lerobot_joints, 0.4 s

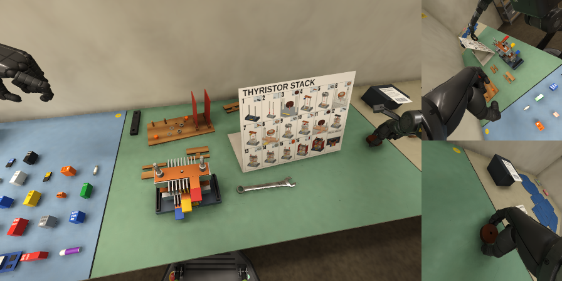R joints 74 63 -89 43 -106 40 -143, 537 -690 16, 0 0 -100, 71 -71 0, 58, tips 16 10 124, 24 83 125, 7 84 126, -10 40 66, -22 39 59. L joints 109 72 -81 81 129 -104 -69, 407 401 318, 0 0 -100, 0 100 0, 30, tips 16 -16 107, 16 -78 108, 7 -43 74, -10 -41 66, -21 -39 60. Torso joints 259. Base. Head 0 48. Camera 104 -1 562, 62 0 -79, 0 -100 0
{"right_j1.pos": 74.4, "right_j2.pos": 62.6, "right_j3.pos": -88.9, "right_j4.pos": 42.7, "right_j5.pos": -106.3, "right_j6.pos": 40.0, "right_j7.pos": -142.8, "right_grip.pos": 60, "right_thumb_x.pos": 15.5, "right_thumb_y.pos": 10.4, "right_thumb_z.pos": 124.2, "right_index_x.pos": 23.8, "right_index_y.pos": 82.7, "right_index_z.pos": 125.1, "right_middle_x.pos": 6.7, "right_middle_y.pos": 84.2, "right_middle_z.pos": 125.5, "right_ring_x.pos": -9.6, "right_ring_y.pos": 40.3, "right_ring_z.pos": 65.7, "right_little_x.pos": -21.6, "right_little_y.pos": 39.2, "right_little_z.pos": 59.0, "left_j1.pos": 109.0, "left_j2.pos": 72.3, "left_j3.pos": -81.0, "left_j4.pos": 80.6, "left_j5.pos": 128.5, "left_j6.pos": -103.6, "left_j7.pos": -68.7, "left_grip.pos": 31, "left_thumb_x.pos": 15.8, "left_thumb_y.pos": -15.9, "left_thumb_z.pos": 106.9, "left_index_x.pos": 15.8, "left_index_y.pos": -78.1, "left_index_z.pos": 107.9, "left_middle_x.pos": 6.6, "left_middle_y.pos": -43.3, "left_middle_z.pos": 73.7, "left_ring_x.pos": -10.0, "left_ring_y.pos": -40.5, "left_ring_z.pos": 66.3, "left_little_x.pos": -21.3, "left_little_y.pos": -38.9, "left_little_z.pos": 59.7, "t1.pos": 259.4, "forward.pos": 0.0, "left.pos": 0.0, "turn_left.pos": 0.0, "pan.pos": 0.0, "tilt.pos": 47.9}

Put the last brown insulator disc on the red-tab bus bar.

{"right_j1.pos": 74.4, "right_j2.pos": 62.6, "right_j3.pos": -88.9, "right_j4.pos": 42.7, "right_j5.pos": -106.3, "right_j6.pos": 40.0, "right_j7.pos": -142.8, "right_grip.pos": 47, "right_thumb_x.pos": 14.6, "right_thumb_y.pos": 16.8, "right_thumb_z.pos": 124.3, "right_index_x.pos": 23.8, "right_index_y.pos": 74.7, "right_index_z.pos": 125.2, "right_middle_x.pos": 6.7, "right_middle_y.pos": 76.2, "right_middle_z.pos": 125.6, "right_ring_x.pos": -9.7, "right_ring_y.pos": 40.3, "right_ring_z.pos": 65.9, "right_little_x.pos": -21.4, "right_little_y.pos": 39.2, "right_little_z.pos": 59.1, "left_j1.pos": 109.0, "left_j2.pos": 72.2, "left_j3.pos": -81.0, "left_j4.pos": 80.6, "left_j5.pos": 128.5, "left_j6.pos": -103.6, "left_j7.pos": -68.7, "left_grip.pos": 31, "left_thumb_x.pos": 15.8, "left_thumb_y.pos": -15.0, "left_thumb_z.pos": 106.6, "left_index_x.pos": 15.7, "left_index_y.pos": -77.6, "left_index_z.pos": 107.0, "left_middle_x.pos": 6.6, "left_middle_y.pos": -43.6, "left_middle_z.pos": 73.5, "left_ring_x.pos": -10.0, "left_ring_y.pos": -40.5, "left_ring_z.pos": 66.3, "left_little_x.pos": -20.6, "left_little_y.pos": -39.1, "left_little_z.pos": 59.2, "t1.pos": 259.4, "forward.pos": -0.1, "left.pos": 0.0, "turn_left.pos": 0.0, "pan.pos": 0.1, "tilt.pos": 48.0}
